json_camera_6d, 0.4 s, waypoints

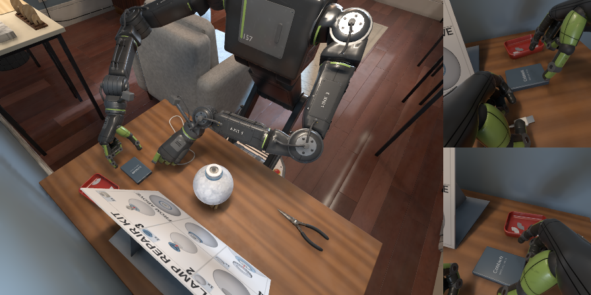R -311 27 756, 39 78 49, -63 61 -47, 53, tips 15 0 125, 15 94 125, 6 43 74, -10 40 66, -21 39 60. L -203 23 801, -45 29 84, 54 -66 52, 15, tips 17 -26 106, 17 -68 108, 6 -43 74, -10 -40 66, -22 -39 60. Base. Camera 699, 5 -59 -80
{"right": {"position": [-0.311, 0.027, 0.756], "rotation": [0.671, 0.128, -0.730, -0.633, 0.612, -0.474], "gripper": 0.053, "thumb": [0.015, 0.000, 0.125], "index": [0.015, 0.094, 0.125], "middle": [0.006, 0.043, 0.074], "ring": [-0.010, 0.040, 0.066], "little": [-0.021, 0.039, 0.060]}, "left": {"position": [-0.203, 0.023, 0.801], "rotation": [-0.709, -0.692, -0.138, 0.544, -0.661, 0.517], "gripper": 0.015, "thumb": [0.017, -0.026, 0.106], "index": [0.017, -0.068, 0.108], "middle": [0.006, -0.043, 0.074], "ring": [-0.010, -0.040, 0.066], "little": [-0.022, -0.039, 0.060]}, "base": [0.000, 0.000, 0.000]}

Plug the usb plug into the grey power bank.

{"right": {"position": [-0.309, 0.028, 0.755], "rotation": [0.671, 0.128, -0.731, -0.633, 0.612, -0.474], "gripper": 0.053, "thumb": [0.015, 0.000, 0.125], "index": [0.015, 0.094, 0.125], "middle": [0.007, 0.043, 0.074], "ring": [-0.010, 0.040, 0.065], "little": [-0.021, 0.039, 0.060]}, "left": {"position": [-0.205, 0.044, 0.836], "rotation": [-0.708, -0.693, -0.136, 0.547, -0.659, 0.516], "gripper": 0.015, "thumb": [0.017, -0.026, 0.107], "index": [0.017, -0.068, 0.108], "middle": [0.006, -0.043, 0.075], "ring": [-0.011, -0.040, 0.066], "little": [-0.021, -0.039, 0.059]}, "base": [0.000, 0.000, 0.000]}
